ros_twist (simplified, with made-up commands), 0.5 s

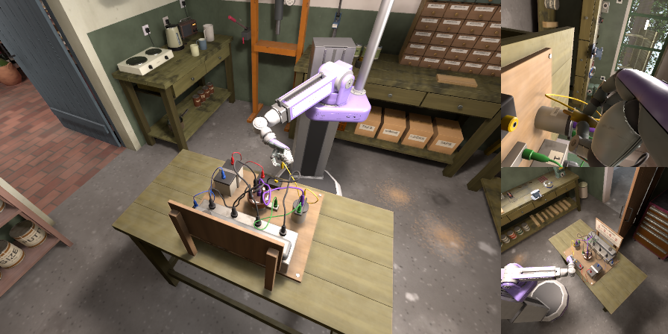R 525 -253 987, 84 2 -53, 4 99 11, 0, tips 19 36 104, 19 60 105, 7 33 76, -8 30 68, -17 31 60. Base. Camera 1270 -298 1762, -69 -9 -72, -11 99 -2

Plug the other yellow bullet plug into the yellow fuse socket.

twist: {linear: {x: 0.026, y: -0.038, z: -0.012}, angular: {x: -0.12, y: -0.35, z: 0.01}}
gripper: {position: 0.000}
thumb: {thumb_x: 0.000, thumb_y: 0.000, thumb_z: 0.000}
index: {index_x: 0.000, index_y: 0.000, index_z: 0.000}
middle: {middle_x: 0.000, middle_y: 0.000, middle_z: 0.000}
ring: {ring_x: 0.000, ring_y: 0.000, ring_z: 0.000}
little: {little_x: 0.000, little_y: 0.000, little_z: 0.000}
cmd_vel: {linear: {x: 0.000, y: 0.000}, angular: {z: 0.000}}
